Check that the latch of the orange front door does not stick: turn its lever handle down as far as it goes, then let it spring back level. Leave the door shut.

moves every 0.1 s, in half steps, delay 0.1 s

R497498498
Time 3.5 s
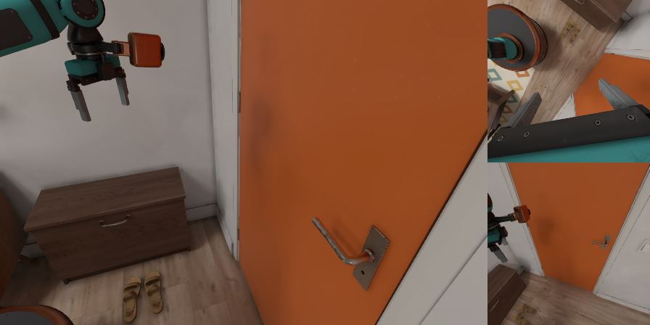C533 R414566408500600500542500591110

R505500494502504497500
R515506487505508491500
R535512474509516482500
R554520463514522473500
R570524453517528468500
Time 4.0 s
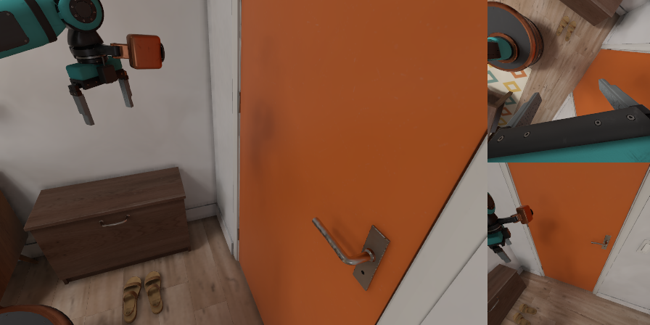C533 R418568406506600503547495588110

R578526449520530465500
R580526446518530464500
R581528444520528462500
R583528443520528462500
R584530441520526462500
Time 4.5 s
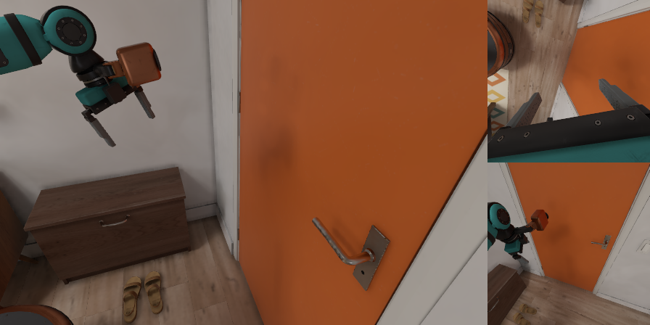C533 R435574395532594513560470574110

R588528439518526461500
R589530438519526459500
R594528434519524459500
R594530431522524459500
R598532429522522459500
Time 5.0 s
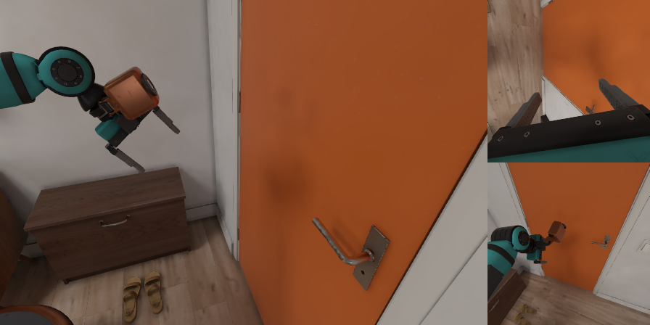C533 R455581383558579517560443556110

R601532426522520459500
R603534423522518459500
R607534421523516457500
R608536420523512457500
R608536420523510457500
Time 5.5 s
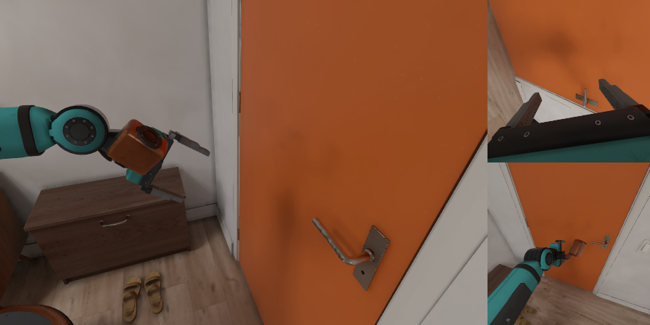C533 R478589367581556520547419536110

R607536418524506460500
R607536418524504463500
R599532422524502466500
R587528431521498470500
R576522438518496474500
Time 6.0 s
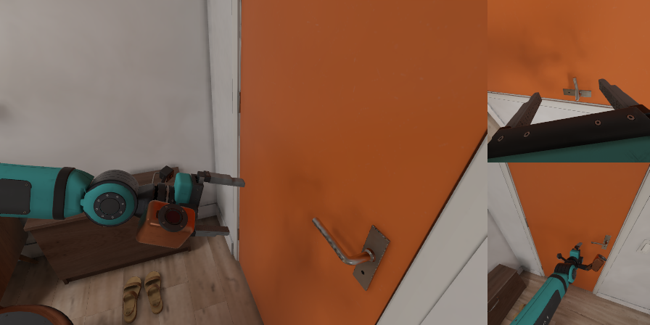C533 R500597352593528524524405519110

R576524438520492475500
R586528432524490473500
R586530432522490474500
R574526441520490478500
R548516461514492483500
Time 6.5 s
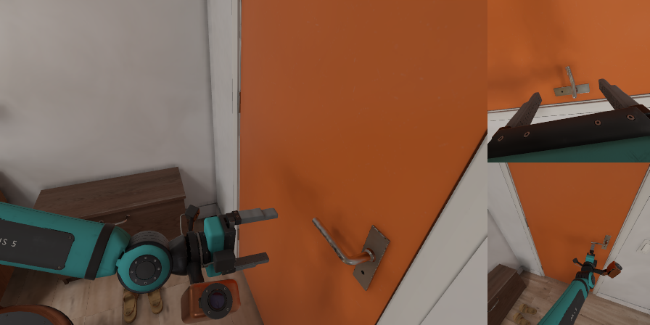C533 R519603339594507533506400505110

R523504480507496491500
hold
hold
R496496499
hold
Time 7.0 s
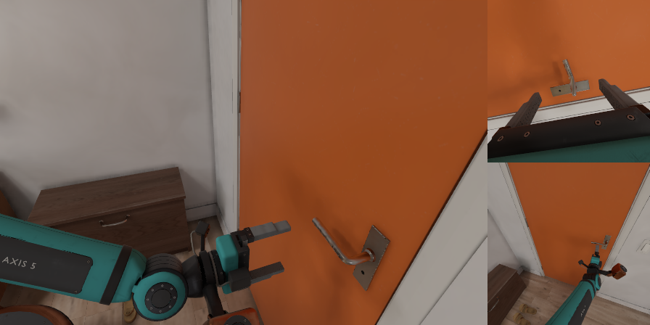C533 R523605335594500535500400500110

hold
hold
R496494499
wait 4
R512496504500500500494
R527496511500500500481
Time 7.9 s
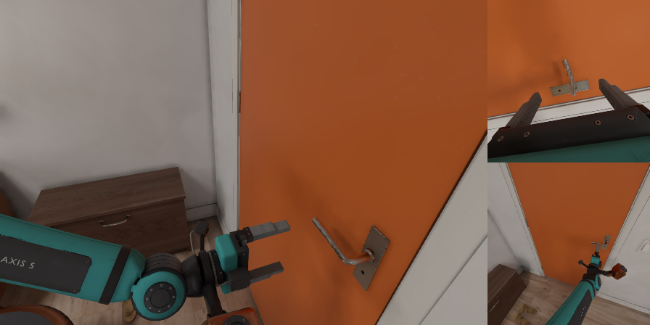C533 R523604335594500535500400500110

R552496521
R569496526500500500488
R581496530
R583494530501502498488
R583492530
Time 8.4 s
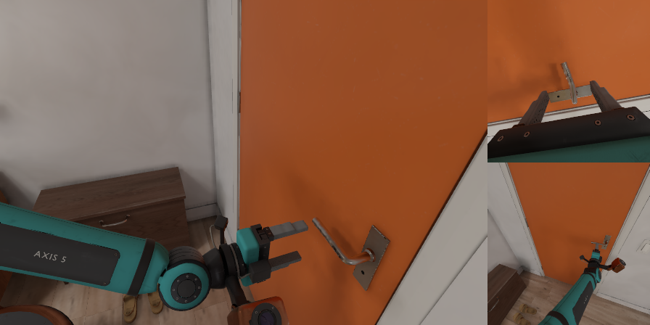C533 R534604340594501535501400500079

R581494530501502498494
R569494526
R552494518
R528494509
hold
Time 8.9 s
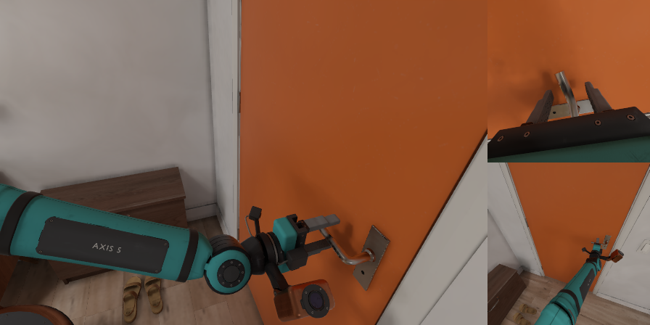C533 R551604346594500534500400500061

hold
R498496499500500500460
R498496499500500500460
R498496499500500500460
R496496499500500500469
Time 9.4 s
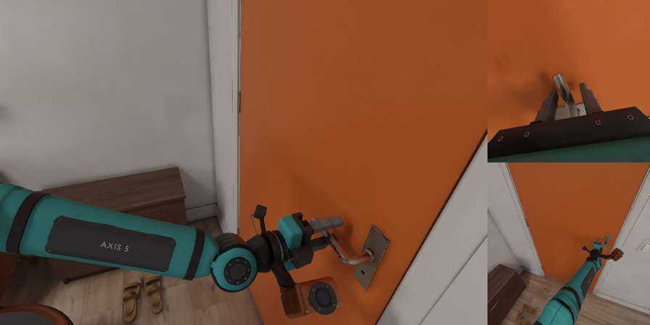C533 R552604346594500534500400500031

hold
hold
R497496500
R497496500503500500500
hold
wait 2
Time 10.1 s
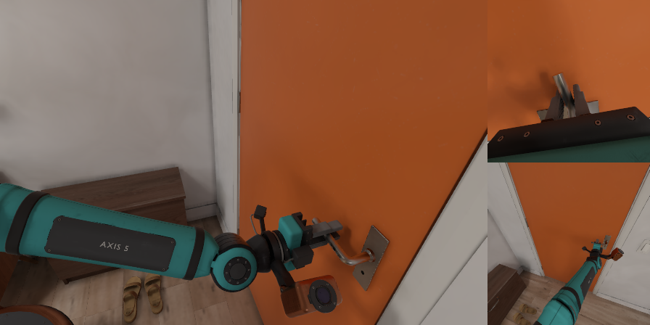C533 R552603346594500534500400502018

R500502500497500498500
R502506501489500494500
R503516500476500492500
R501526498467500487500
R501532496460500486500
R502534494460500486500
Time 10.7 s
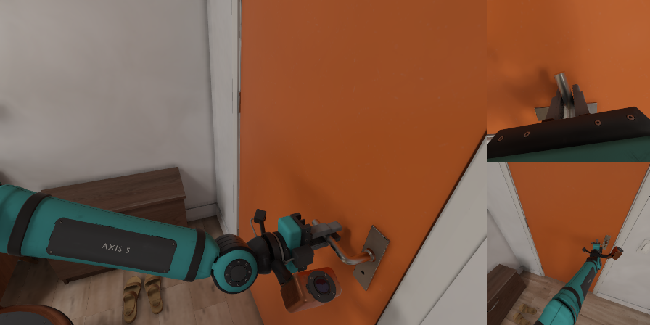C533 R553605346594500534494401515017

R503534492460500486500
R503536490460500486500
R505536487460500486500
R507534485461500488500
R506532482461500488500
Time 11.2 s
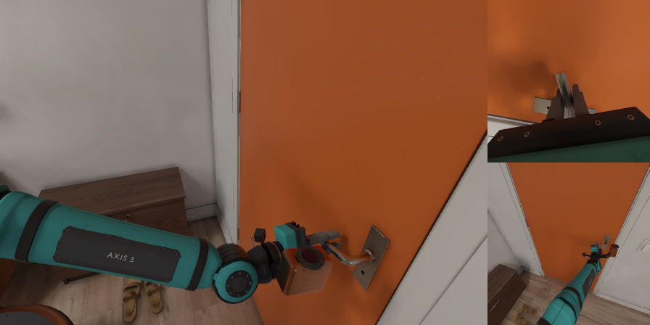C533 R553610345594500534483413547016

R508532481464500487500
R508528481469500488500
R506522482478500493500
R505516487488500496500
hold
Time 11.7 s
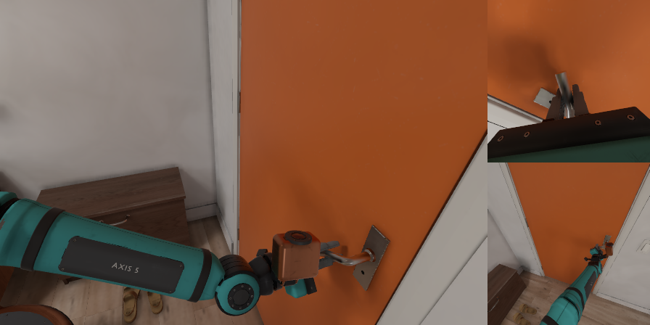C533 R554615343594500535474432569016

R504512488
hold
hold
R505508491509500505540
R502504494518500509540
R497490508530500511540
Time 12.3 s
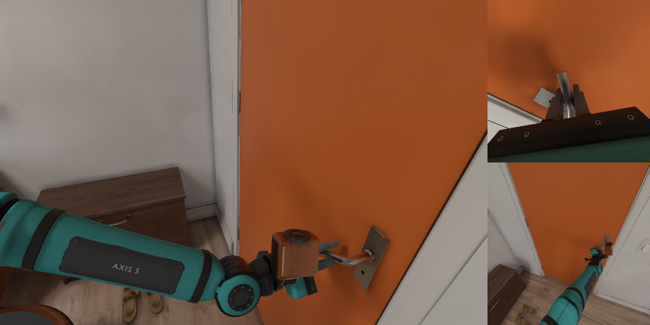C533 R554616342594500534474433569029

R489478517534500511540
R490474520539500512540
R490476520537500514522
R489474514537500514500
R482476506534500511500
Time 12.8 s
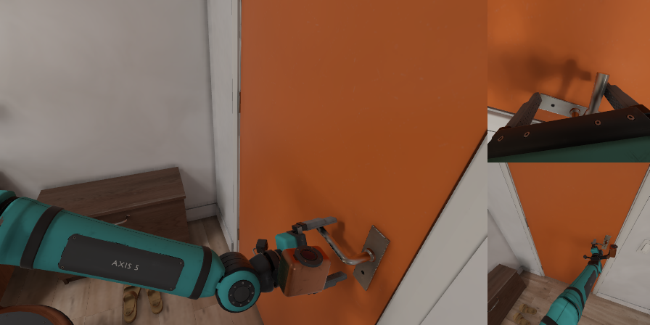C533 R554613344594500535481415550110

R462478490528500509500
R436484478521502506500
R403486468513502505500
R381488460508500503500
R369492456
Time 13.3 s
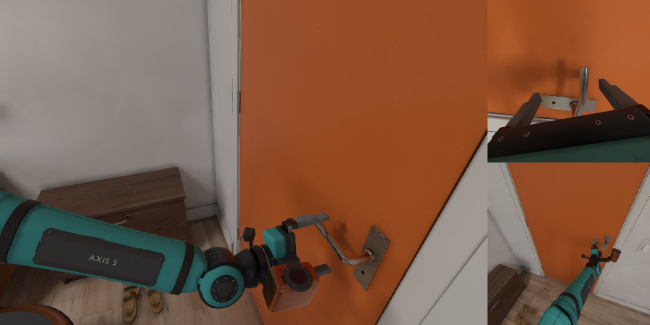C533 R545610342594500534488406532110

R369496453502500501500
R381498458
R399498464
R434500477
R467498490
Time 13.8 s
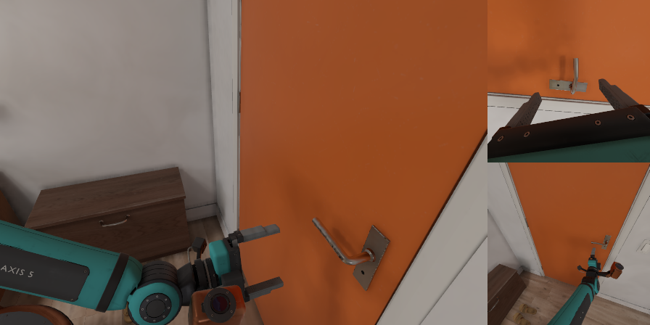C533 R519609333594500534489405530110

hold
hold
hold
hold
hold
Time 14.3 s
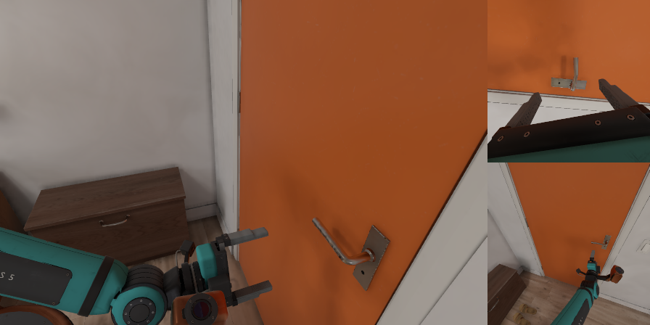C533 R515609332594500534489405531110

hold
hold
hold
hold
hold
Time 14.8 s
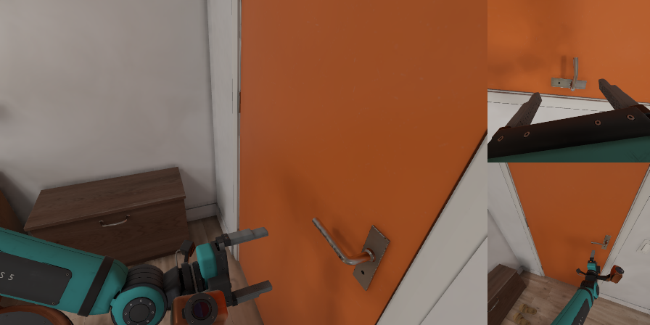C533 R515609332594500534489405531110

done
